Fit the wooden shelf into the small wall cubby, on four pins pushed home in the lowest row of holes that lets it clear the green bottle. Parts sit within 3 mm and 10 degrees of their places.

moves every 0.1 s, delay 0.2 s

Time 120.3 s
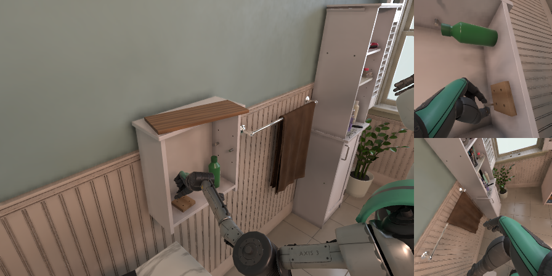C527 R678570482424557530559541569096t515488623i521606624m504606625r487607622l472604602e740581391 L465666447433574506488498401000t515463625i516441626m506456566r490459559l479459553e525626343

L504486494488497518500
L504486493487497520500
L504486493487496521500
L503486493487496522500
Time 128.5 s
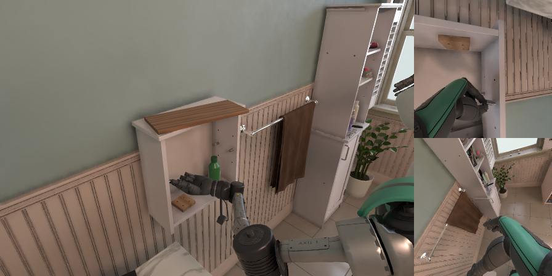C527 R679571484424557530559542569096t515488623i521606624m504606625r487607622l472604602e740581391 L466637428418445483553441439000t515454623i515441627m507457569r490460561l479460555e523623343

L490493485t501493497i504522493m500499498r500499498l500499498e498495503
L494493488m500500497r500499497
L497493490t500501500i503517495m500500497l500499498
L498493491t499504501i502514496m500500499r500499499l500500499
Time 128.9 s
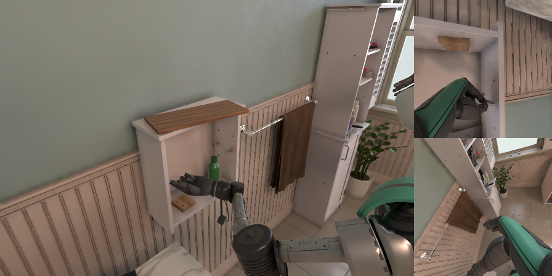C527 R678571484424557530559542569096t515488623i521606624m504606625r487607622l472604602e740581391 L466637428418445482553441439000t516452622i515440627m507456566r490459559l478459553e523623344

L498494491m500500501r500500501l500500501
L497495493m500500503l501501502
Lt500499500r500500502l501501502
Li502511497m500500502l501501502
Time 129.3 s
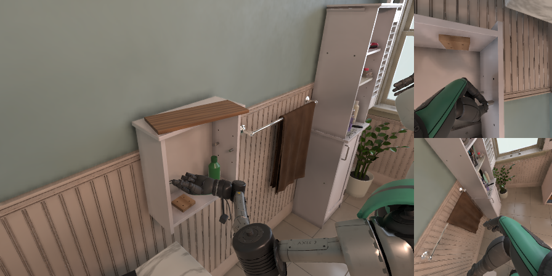C527 R678571483424557530559541570096t515488623i521606624m504606625r487607622l472604602e739581392 L467636427419445480555441440000t515456623i516444627m507456564r490458558l478459552e524623345

hold
Lr500500501l500500501
Lm500500501
hold
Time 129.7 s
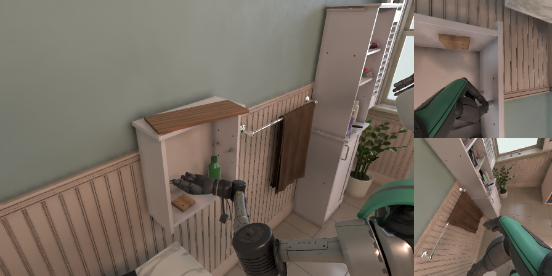C527 R678571483424557530559541569096t515488623i521606624m504606625r487607622l472604602e739581392 L467635427419445479555441441000t515457623i516445626m507456567r490458560l479460554e524623345

L499499497
L501499501
L503499503
L504499504
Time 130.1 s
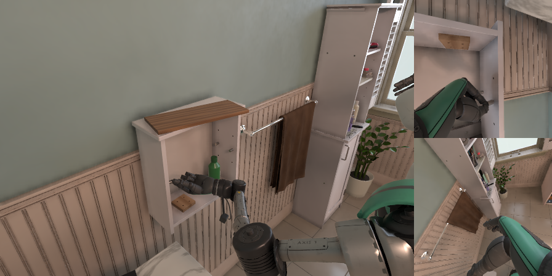C527 R678571483424557530559541569096t515488623i521606624m504606625r487607622l472604602e740581391 L467635427419445479556442441000t515457624i516446626m507456568r490458560l479460555e524623346

L504499503t500498499
Li501506498
Lt500497499
Lt500497499
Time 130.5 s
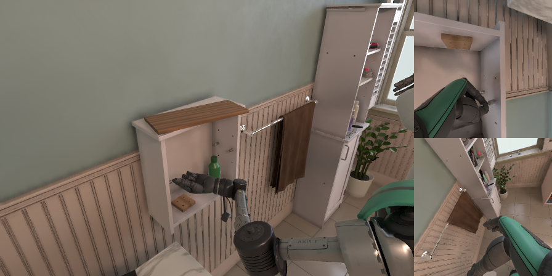C527 R678570482424557530559541570096t515488623i521606624m504606625r487607622l472604602e739581392 L468635429420444478556442441000t515458624i517448626m507456568r490458560l479460555e525623348

Lt500497499i501503499
Lt500497499m500500501r500501501l500500501
Lt500497499i500502500m500500502
Lr500501502
Lt500496498i500503499
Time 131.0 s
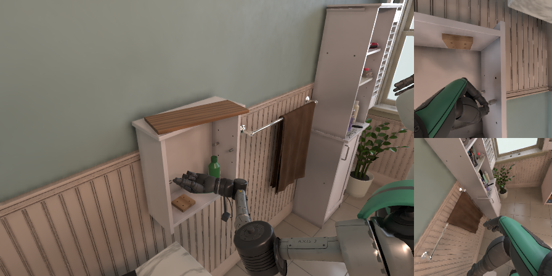C527 R678570482424557530559541569096t515488623i521606624m504606625r487607622l472604602e740581391 L469635429420444478556442441000t515460624i518449625m507456569r490459561l478460555e525623348

L498501499m500500499r499500500
L497501499
L496501498t500498499r500499499l501500499
L496500497r500499499
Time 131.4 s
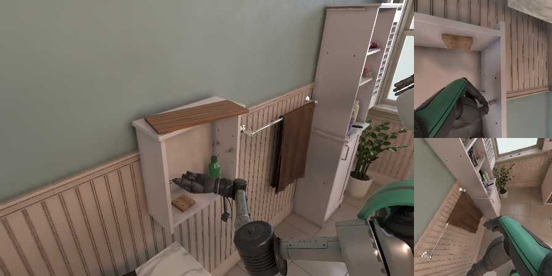C527 R678571482424557530559541569096t515488623i521606624m504606625r487607622l472604602e740581391 L468636429420444478556442441000t515459623i517447626m507456569r490459562l478460556e525623348

L494500494
L489499489m500500499r500500499
L483498483i501503499
L477498478
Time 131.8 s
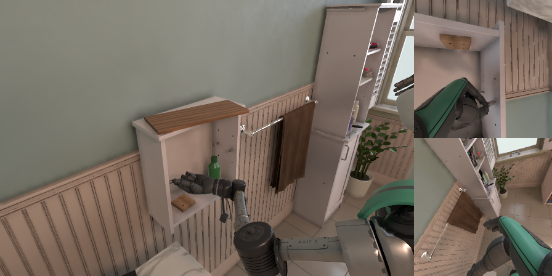C527 R678571482424557530559541569096t515488623i521606624m504606625r487607622l472604602e740581391 L467636428420444479556442441000t515459623i517448626m507456569r490459561l479460555e525623347

L477499477
L479499478t500496499i502510497
Lt500492497i503514495m500500499r500499499l500500499
Lt500492497i503515494m500500497r500499497l500499498
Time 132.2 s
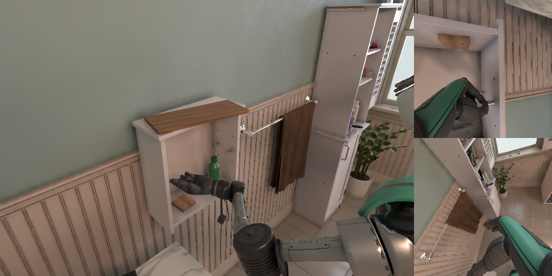C527 R680571484424557530559542569096t515488623i521606624m504606625r487607622l472604602e740581391 L466636428419444482553442439000t515458623i516444627m507456568r490459561l479460555e523623344

L479499478t501494498i503515495
Lt500501501i502508498m500500497l500499498
Lm499500500l500500499
L484499483m500500501r500500501l500500501
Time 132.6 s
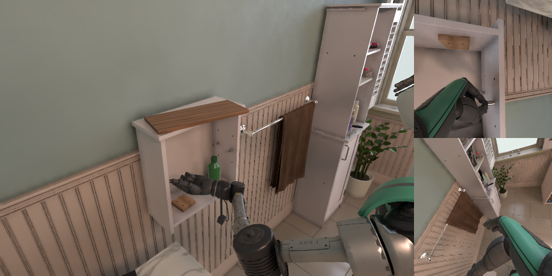C527 R679571484424557530559542569096t515488623i521606624m504606625r487607622l472604602e740581391 L466636428419444483553441438000t515455622i516444627m507456565r490458558l479459553e523623343

L491499491m500500503r500501502l500501502
L497499497t501495498i503514495m500500502
L502499500t501492497i503517494m500500499r499500499l501500500
L503498499i503515495m500500497l500499498
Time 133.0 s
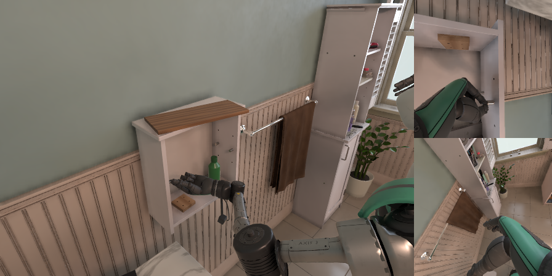C527 R678571483424557530559542569096t515488623i521606624m504606625r487607622l472604602e739581391 L466636428419444481554442440000t515457623i516444627m507456567r490459559l478460554e524623344

L502498497t501500500i501507498r500499498
L500498496t500501500i501506498m500499500l500500499
L497499495m500500502r500500501l501501501
L493500493i501505498m500500503r500500502l501501502
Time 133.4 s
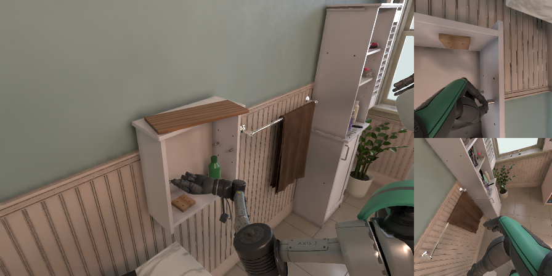C527 R677571482424557530559541570096t515488623i521606624m504606625r487607622l472604602e739581392 L467636428420444479556442441000t515457623i517446626m506456564r490458558l478459552e525624347

L488500489e495495493
L483499484r500500501
L478499479m500500501l500500501
L477499478r500501501
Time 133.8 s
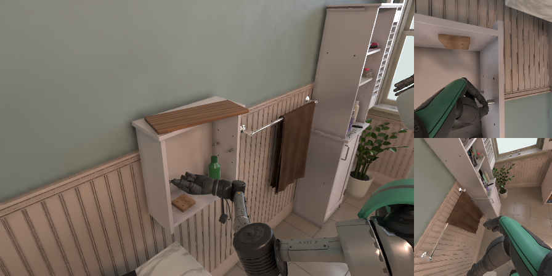C527 R679571483424557530559541569096t515488623i521606624m504606625r487607622l472604602e740581391 L467636428419444480555442440000t515459623i517448625m506456567r490458560l479460554e524623346

L478501480i501501500
hold
Lt500497499
Li501501500
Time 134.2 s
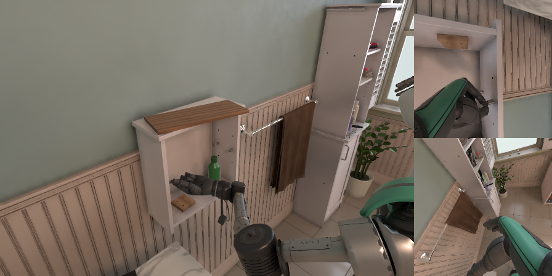C527 R680571483424557530559542569096t515488623i521606624m504606625r487607622l472604602e740581391 L467635427419444482554442439000t514461624i517450625m506456568r490459560l478460555e523622343

Li501500500
hold
L482500485
L489501492
L495501499
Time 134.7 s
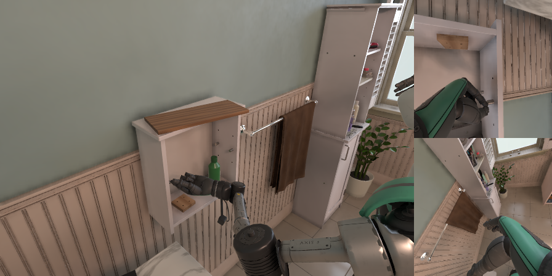C527 R680571484424557530559542569096t515488623i521606624m504606625r487607622l472604602e740581391 L467635427419444482554442439000t514461624i517450625m506456568r490459561l478460555e523623343

L501502504t500498499
L504502506i501500500
L506501506
L507496504502500499500
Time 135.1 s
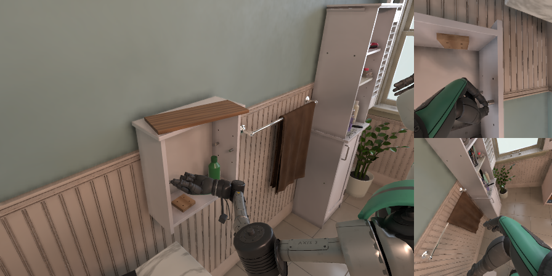C527 R677570482424557530559541570096t515488623i521606624m504606625r487607622l472604602e739581392 L467636427420444478556442441000t514460623i518449625m506456568r490459561l478460555e525623346

L508491500504500497500t500497499i500502499
L509483495508500495500t501493497i501507497
L512476490512499492500t501491497i501509497m500500498r500499498l500499498
L514468486516499490500t500498500i500502500m500500497r500499497e491491486
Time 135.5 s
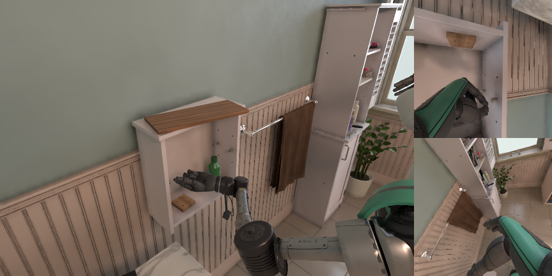C527 R678571482424557530559541569096t515488623i521606624m504606625r487607622l472604602e739581391 L470634429418448476555443439000t514460623i518448625m506456568r490459561l478460555e525623348

L517462485519499488500t500506501i499497501m500501507r500501506l501501505e490489486
L518458484521499487500t500504501i499497501
L518458484522499486500
L516458485522498486500
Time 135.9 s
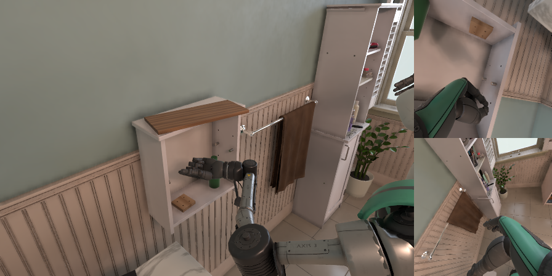C527 R678570482424557530559541570096t515488623i521606624m504606625r487607622l472604602e740581391 L476621423412469465546451426000t514461623i518448626m507457570r490460562l479460556e522620342

L514459485522498486500i500501499
L512460487522499486500t501499500i500502499
L510461489521499487500t501498500
L508462491521498487500t501500500i500501500
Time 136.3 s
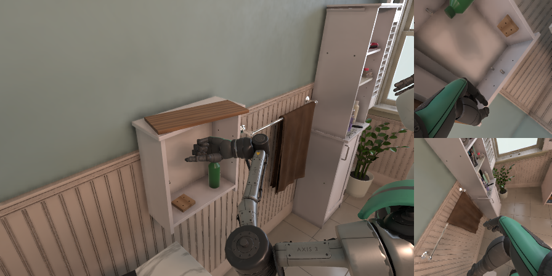C527 R678570482424557530559541569096t515488623i521606624m504606625r487607622l472604602e740581391 L483604416409501459539468413000t514463624i517447626m506457574r490460566l479461559e519617339

L506463494521498486500t500499499i500503499m500500499r500500499
L503464498521499486500t500503500i499499500m500499500r499500500e500489512
L500466502521499487500t500498501i500501500r499500500e500488513
L497469506522499487500t500499501r500500501
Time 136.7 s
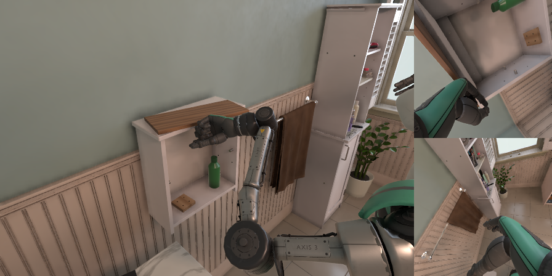C527 R678570482424557530559541569096t515488623i521606624m504606625r487607622l472604602e740581391 L486589413413532462536489407000t515462623i517449625m506457574r490460566l479461559e519614341

L494472511522499486500t500497501i500502500
L491475515521500486500t500495500
L488478519521500487500t500498499
L486482523521499487500t501493498i501507498m500500499r500500499l500500499
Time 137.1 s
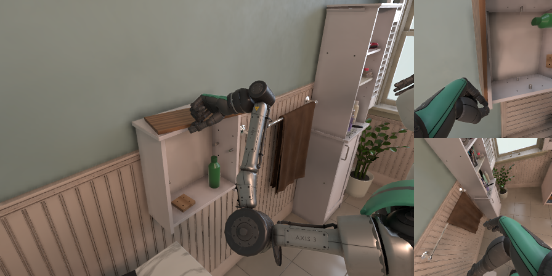C527 R678570482424557531559541569096t515488623i521606624m504606625r487607622l472604602e740581391 L485578417423559476538512408000t515462625i517448626m506456574r490460566l479461559e520610348

L484485526522499487500t501495498i501506498m500500497r500500497l500500498
L481489529522499487500l500500497
L479492531522499487500m500500497r500500497
L479495532522500487500m500500497r500500497l500499498
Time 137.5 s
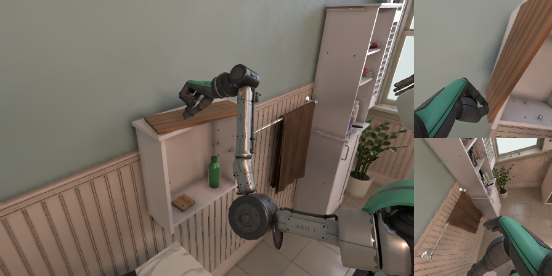C527 R678570482424557531559541569096t515488623i521606624m504606625r487607622l472604602e740581391 L479572428438578497543531415000t515460624i517449625m506456573r490460565l479461558e523606356

L479498533522500487500m500500497r500499498l500499498
L480499530520499488500r500499498
L482501526517499490500
L486501520513499493500t500496499i501504499
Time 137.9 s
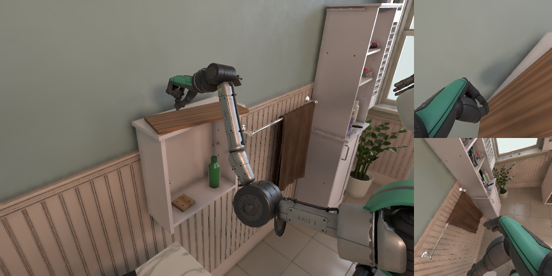C527 R678570482424557531559541569096t515488623i521606624m504606625r487607622l472604602e740581391 L471570443455586523552546428000t515460624i517449625m506456569r490460562l478460555e526603363

L491501514509500496500e500497500
L495500507505500499500e498499497
Le498500498
hold
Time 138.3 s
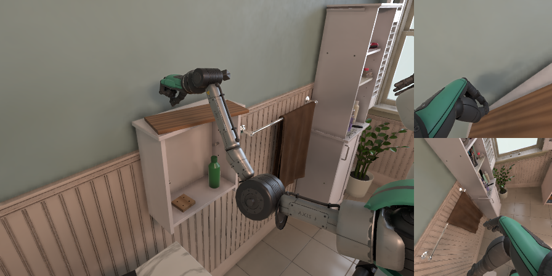C527 R678570482424557530559541569096t515488623i521606624m504606625r487607622l472604602e740581391 L466571452464586537558552437000t515460624i517449626m506456569r490459561l478460555e528601366

L500500500500500500500
L500500500t501497498i500503499
Lt503498499i499494502m500501502
Lt528484493i498465503m499501520r500504507l501501502
Lt544470481i501432492m497470552r498491541l500501521
Lt543457467i508417472m497416548r493447559l493478546
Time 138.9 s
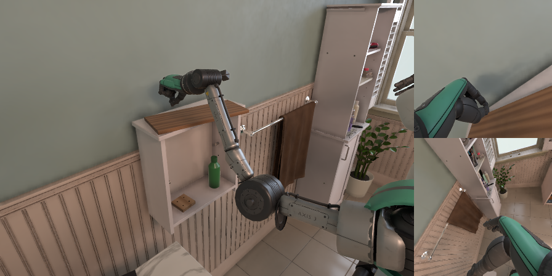C527 R678571482424557530559541569096t515488623i521606624m504606625r487607622l472604602e740581391 L466571452463585537558552437000t515461624i517449626m506456569r490459561l478460555e528601366

Lt520453459m499395516r493403535l482434539
Lt498462465i509470478r494403498l478419510
Lt498480478i505488488m501467482l483439487
Lt497494493i501503503m500496496l495479489
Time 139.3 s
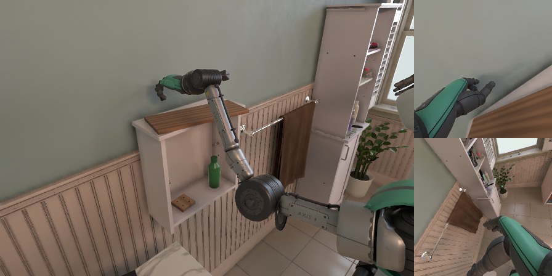C527 R678570482424557530559541569096t515488623i521606624m504606625r487607622l472604602e740581391 L466571452463585537558552437028t565420595i522368609m503385626r484415621l473441600e528601366

Lt500509506i493528520m499529515r500510507l499497498
Lt492524514i491563528m500580508r503559520l504522513
Lt480537512i493580518m502595476r506595494l514562506
Lt467545501i498562504m502570454r507584459l519576476
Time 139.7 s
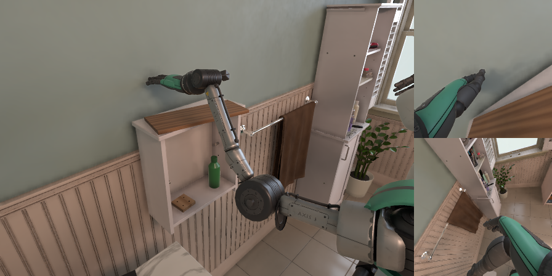C527 R678570482424557530559541569096t515488623i521606624m504606625r487607622l472604602e740581391 L466571452463585537558552437022t560401576i524367608m504359613r483359602l458383591e528601366

Lt471536494m502529460r505546451l514554460
Lt482520494i500510497l508520466
Lt491509497i499500500m501502493
Lt494502497m500500495r500500494l501500495
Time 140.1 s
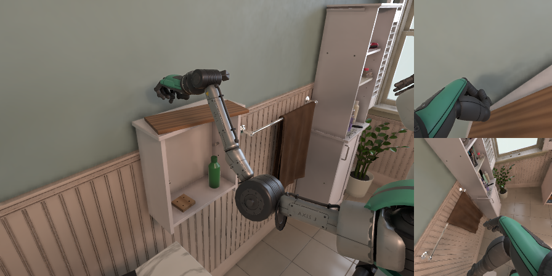C527 R678570482424557530559541569096t515488623i521606624m504606625r487607622l472604602e740581391 L466571452463585537558552437000t531446585i518452625m506455582r490458578l474460576e528601366

L498501502t498500497i500499500l500500496
L495503505t499500498i500501500m500500499
L492506510t499500498
L488510514500499500500i500499500e498490499
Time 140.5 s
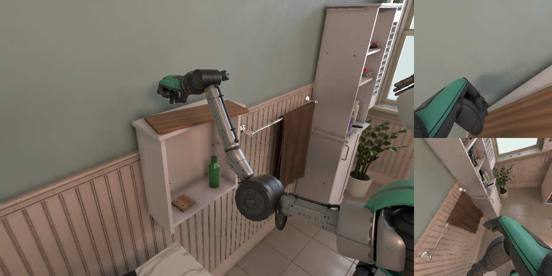C527 R678570482424557530559541569096t515488623i521606624m504606625r487607622l472604602e740581391 L465571452463585537558552437000t522456582i517452625m506456574r490460567l477461561e528601366

L488512513
L490514509
L495514506
L498513503
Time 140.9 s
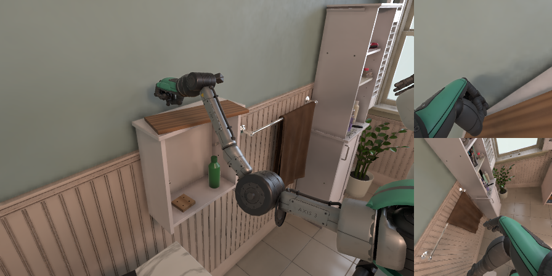C527 R678570482424557530559541569096t515488623i521606624m504606625r487607622l472604602e740581391 L461575457463585537558552438000t521456580i517453624m506457575r490460566l477462560e527598366

L499511501
L499508500
L500503499
L502501498
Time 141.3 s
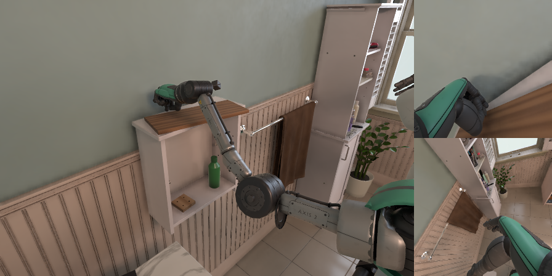C527 R678571482424557530559541569096t515488623i521606624m504606625r487607622l472604602e740581391 L460581459463585537558552438000t521456580i517452624m506457575r490460566l477462560e528600366

L504500496
L507500493
L510499489
L512500487i499497501
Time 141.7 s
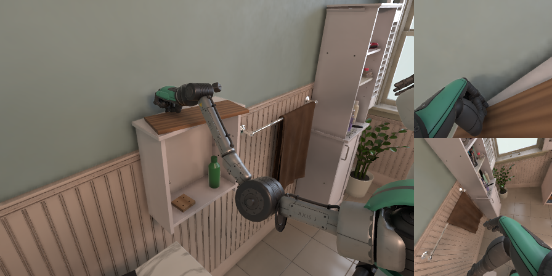C527 R678570482424557530559541569096t515488623i521606624m504606625r487607622l472604602e740581391 L460582458463585537558552438000t521456580i517452624m506457575r490460566l477462560e528602365

L511500488i499498501
L508499491
L504498496i500502499
L501495499i501505499
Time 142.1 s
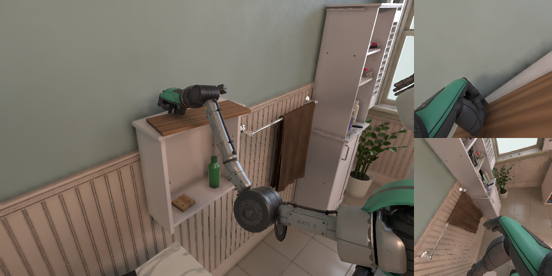C527 R678570482424557530559541569096t515488623i521606624m504606625r487607622l472604602e740581391 L465582453463585537558553438000t521456580i516446626m506457575r490460566l477462560e527607362

L500488500i501506498
L501481499i501506498
L504476496i501505499
L508474492i501503499
